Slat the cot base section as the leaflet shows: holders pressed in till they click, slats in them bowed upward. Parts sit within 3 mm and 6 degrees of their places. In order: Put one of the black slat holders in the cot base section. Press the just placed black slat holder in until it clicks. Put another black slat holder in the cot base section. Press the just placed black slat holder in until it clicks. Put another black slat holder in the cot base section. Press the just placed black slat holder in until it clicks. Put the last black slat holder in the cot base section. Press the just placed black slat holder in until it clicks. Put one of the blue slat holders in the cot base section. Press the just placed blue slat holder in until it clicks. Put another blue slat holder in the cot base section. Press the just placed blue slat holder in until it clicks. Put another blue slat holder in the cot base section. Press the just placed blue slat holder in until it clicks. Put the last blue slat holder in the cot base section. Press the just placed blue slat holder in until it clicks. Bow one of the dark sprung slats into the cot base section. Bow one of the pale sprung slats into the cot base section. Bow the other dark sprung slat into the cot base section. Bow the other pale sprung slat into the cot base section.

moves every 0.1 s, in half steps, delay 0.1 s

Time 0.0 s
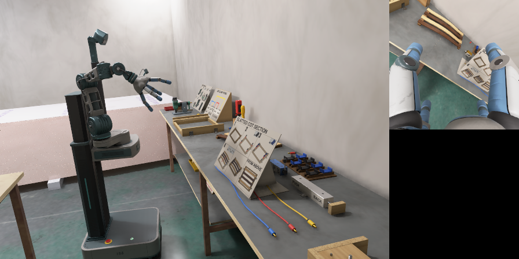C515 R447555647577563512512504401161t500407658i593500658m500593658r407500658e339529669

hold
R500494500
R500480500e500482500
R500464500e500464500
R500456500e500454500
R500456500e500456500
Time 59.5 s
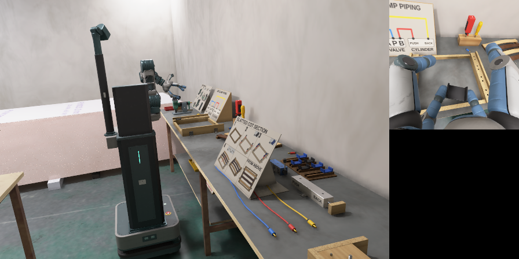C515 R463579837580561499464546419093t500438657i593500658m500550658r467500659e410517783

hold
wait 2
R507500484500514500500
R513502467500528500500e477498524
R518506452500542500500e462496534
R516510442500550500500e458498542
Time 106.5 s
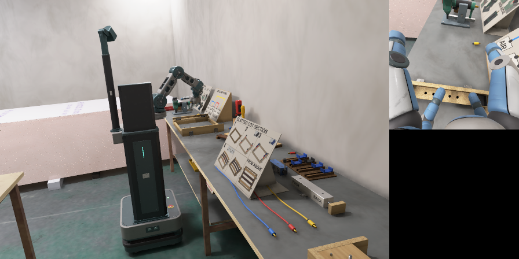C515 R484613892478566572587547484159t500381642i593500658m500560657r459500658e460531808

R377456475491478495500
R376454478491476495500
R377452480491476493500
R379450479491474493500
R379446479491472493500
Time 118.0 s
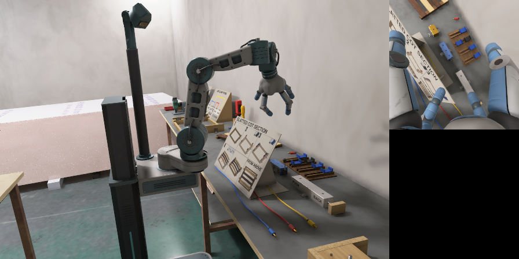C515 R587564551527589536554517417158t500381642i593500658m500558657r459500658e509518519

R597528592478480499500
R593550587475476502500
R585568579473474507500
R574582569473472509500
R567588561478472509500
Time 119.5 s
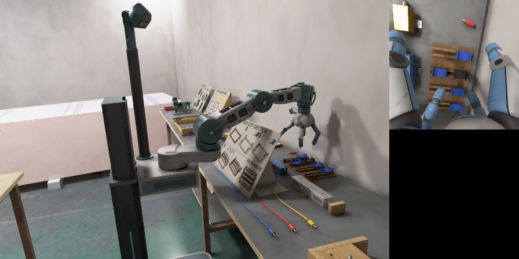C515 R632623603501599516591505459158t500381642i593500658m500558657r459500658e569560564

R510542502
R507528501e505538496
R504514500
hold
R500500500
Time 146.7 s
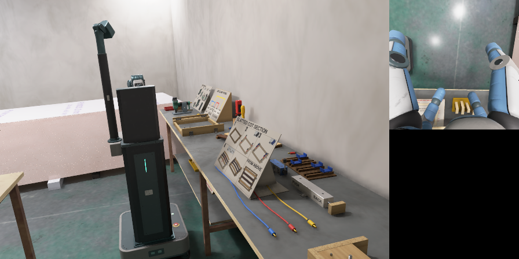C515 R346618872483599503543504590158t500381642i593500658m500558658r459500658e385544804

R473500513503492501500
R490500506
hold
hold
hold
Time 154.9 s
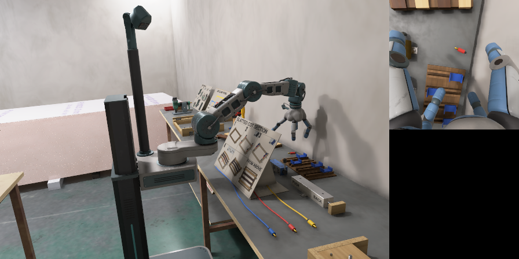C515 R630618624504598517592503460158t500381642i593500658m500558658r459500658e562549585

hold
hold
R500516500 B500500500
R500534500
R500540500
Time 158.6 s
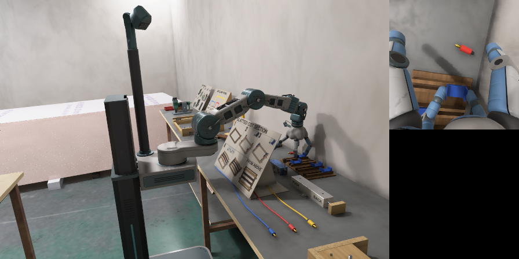C515 R632643624504599516592503461149t500381642i593500658m500550658r465500658e566559587

R500422500
R494416502
R474424521500498500500
R450442542
R430464561e455448516
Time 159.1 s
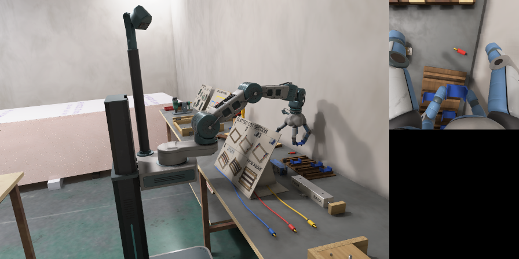C515 R629624626504599516592502462149t500381642i593500658m500549658r465500658e563551587

R420482568
R414492570
R413492573
R414492575
R417492571
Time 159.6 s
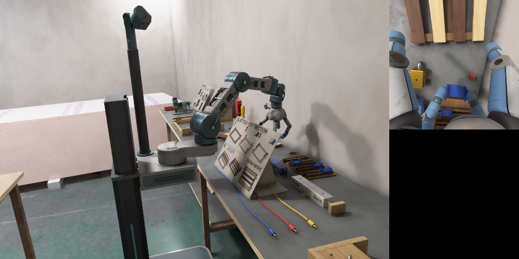C515 R608620645504599516592502462149t500381642i593500658m500549658r465500658e550538593

R428494562
R441494550
R457496537
R469496526501498502500
R484498513
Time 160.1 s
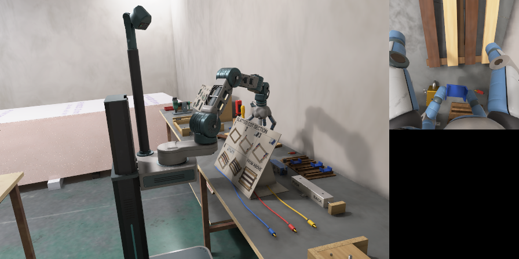C515 R592618658504599516592502462149t500381642i593500658m500549658r465500658e540533599

R495500504
hold
hold
B499500502
B497500508
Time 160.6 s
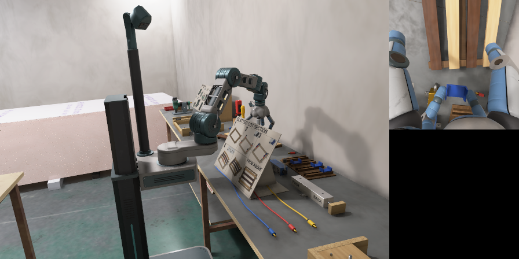C515 R590618659503599517593503463149t500381642i593500658m500549658r465500658e539533600

B494500517
B490500525
B486500533
R498498501 B483499541
B480499548
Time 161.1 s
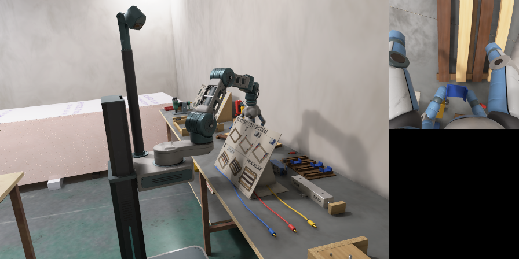C515 R577618670502599517596503471149t500381642i593500658m500549658r465500658e533533605

R497500503 B477499553
B475499559
B473498566
R498500500 B471498571
B469498573
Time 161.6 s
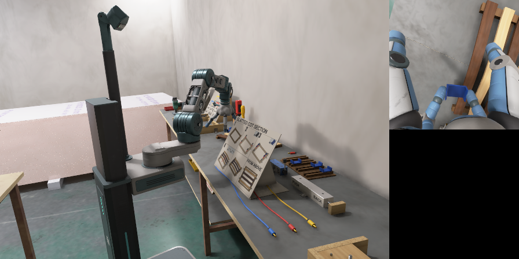C515 R536618691498599517600503494149t500381642i593500658m500549658r465500658e509533618

B468498576
B467498580
B466497581
R498498500 B466497582
B466497580
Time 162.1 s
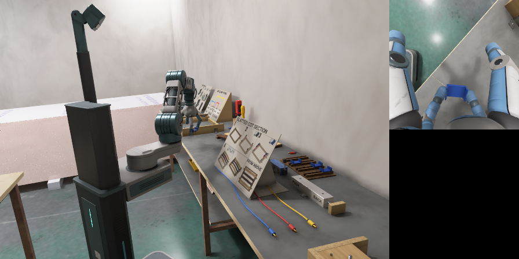C515 R477618704493599515597503524149t500381642i593500658m500549658r465500658e474533625

B467497578
R503500499 B468498576
B469498573
B471498570
B473498566
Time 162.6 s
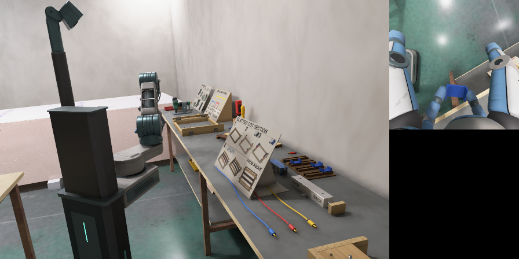C515 R419618698489599513586503551149t500381642i593500658m500549658r465500658e438533622

B475498559
B478498553
R503500500 B481499546
B484499538
R504500501 B487499532
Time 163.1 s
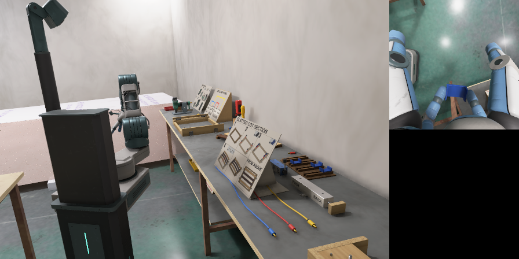C515 R380618684487599510574503568149t500381642i593500658m500549658r465500658e413533614

B490499525
R501500501 B494499517
R504500501
B502499508
B508499518
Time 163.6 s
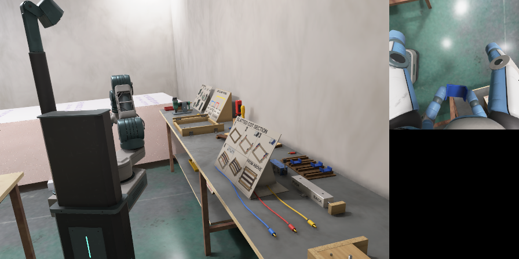C515 R369618679486599510569503572149t500381642i593500658m500549658r465500658e405533609

R497500500 B516500533
R496502501 B523500548
R496502501 B528501560
R497500500 B533502570
R496500498 B536502578
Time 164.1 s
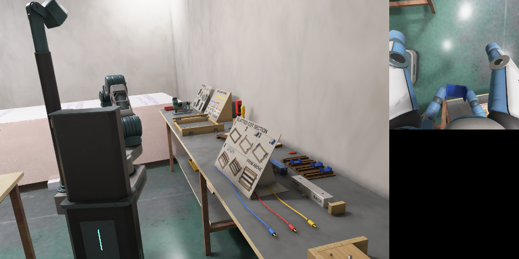C515 R347618683484598507558503581149t500381642i593500658m500549658r465500658e395533618

B538503580
B539503581
B538503579
B536503573
B533503566
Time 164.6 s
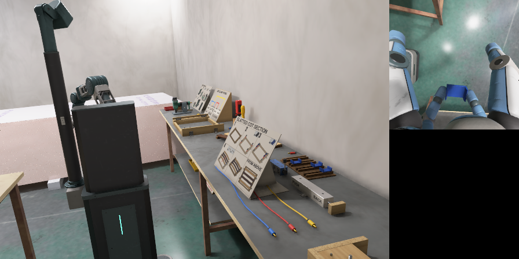C515 R302619680483599503534503594149t500381642i593500658m500549658r465500658e367533631

B528502556
B522502543
R502498501 B515501529
R502498502 B508501514
R505498503
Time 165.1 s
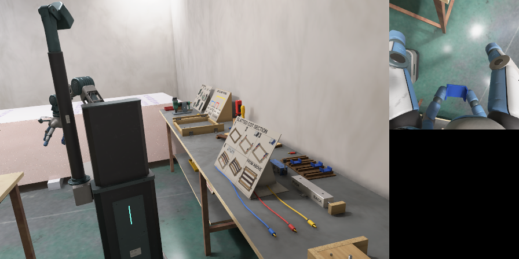C515 R277619673483599500517503598149t500381642i593500658m500549658r465500658e346533635

R504498501
hold
hold
hold
B500500500
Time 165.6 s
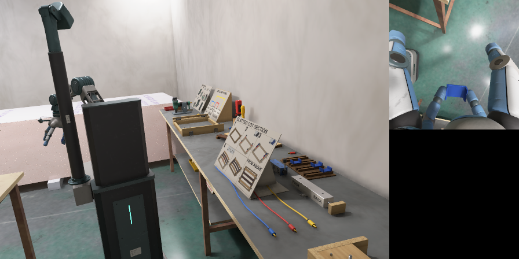C515 R277618673483599500517503598149t500381642i593500658m500549658r465500658e346533635

B501500499
B502500494
B504500488
B507500481
B509500475
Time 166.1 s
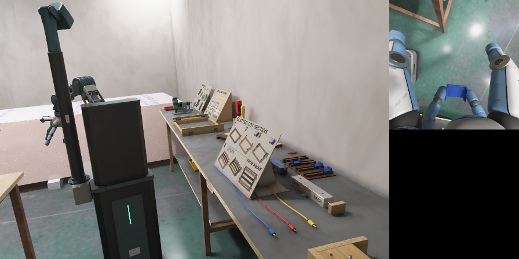C515 R279618677483599500520503598149t500381642i593500658m500549658r465500658e347533637

R500500502 B511500468
R502500501 B513500463
B515499457
B517499452
R503500501 B519499448
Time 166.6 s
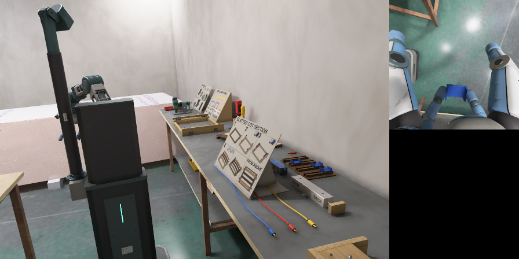C515 R295618699483599503533503594149t500381642i593500658m500549658r465500658e355533649

B521499444
B523499439
B524499435
B525498430
R503498501 B526498426
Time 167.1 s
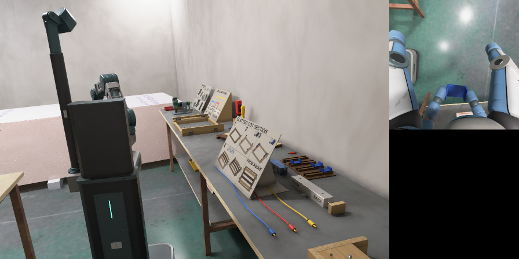C515 R325618731484599506553503585149t500381642i593500658m500549658r465500658e372533668

B528498424
B529498423
B529498419
B530497417
B531497416
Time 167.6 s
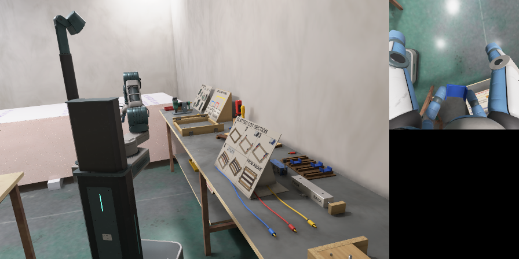C515 R375618760487599511576503565149t500381642i593500658m500549658r465500658e401533686

B531497417
B531497418
B531497417
B530497417
B530497418
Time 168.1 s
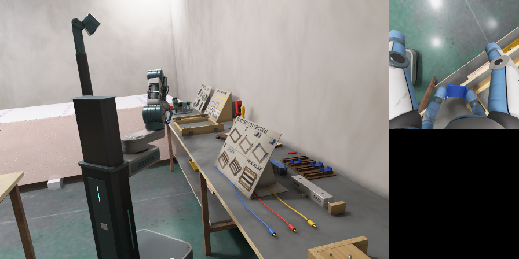C515 R437618773491599514593503537149t500381642i593500658m500549658r465500658e437533695

B530497420
R500500500 B529497422
B528497424
B527498428
B526498431
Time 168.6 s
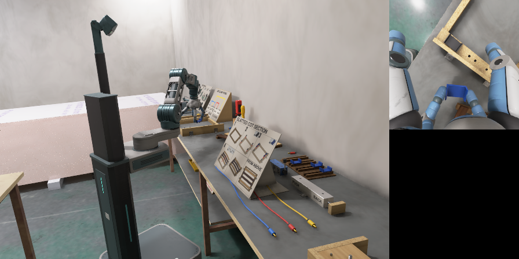C515 R496618767496599516600503507149t500381642i593500658m500549658r465500658e473533692

B525498433
B524498435
R500500500 B522498440
B520498445
B518498450
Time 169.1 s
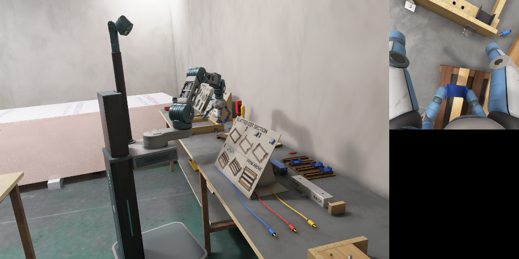C515 R541618750500599517598503483149t500381642i593500658m500549658r465500658e501533682

B517498455
R498498500 B515499460
B513499465
B510499470
B508499475
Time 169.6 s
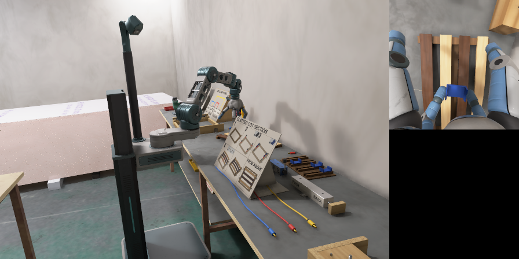C515 R566618733502599517595503468149t500381642i593500658m500549658r465500658e517533672

R498500501 B506499481
B504499487
B502499493
R498500501
hold
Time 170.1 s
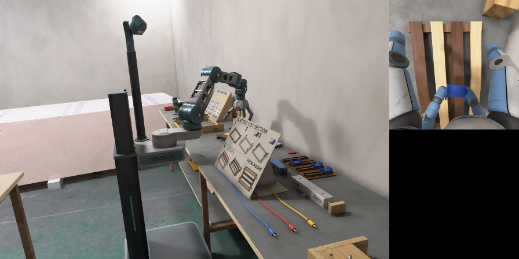C515 R573618728503599517593503463149t500381642i593500658m500549658r465500658e522533668

hold
B500500500
E509501
E530501
E559502
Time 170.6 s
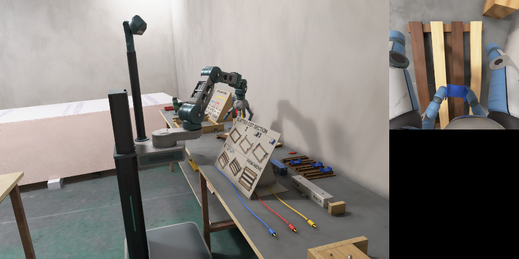C515 R573618728503599517593503463149t500381642i593500658m500549658r465500658e522533668

E590503
E618505
E640506
E653506
E658506
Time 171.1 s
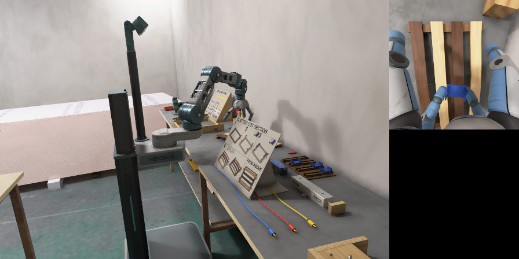C515 R573618728503599517593503463149t500381642i593500658m500549658r465500658e522533668

E653506
E640505
E619504
E591503
E557502
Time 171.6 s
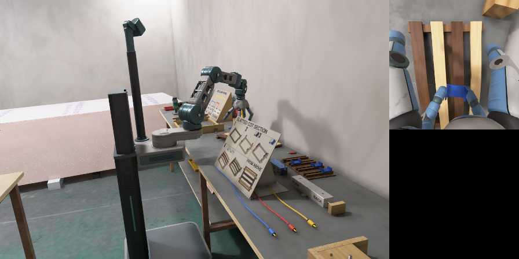C515 R573618728503599517593503463149t500381642i593500658m500549658r465500658e522533668

hold
hold
hold
hold
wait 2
R478500518
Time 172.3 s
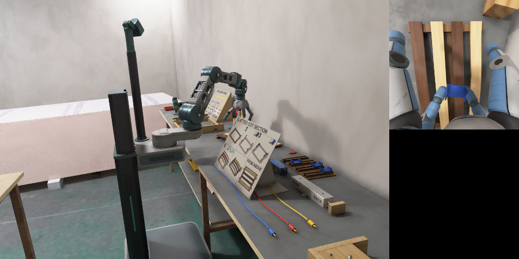C515 R573618728503599517593503463149t500381642i593500658m500549658r465500658e522533668

R453502536
R426502558
R412502570
R404504576
R402504577
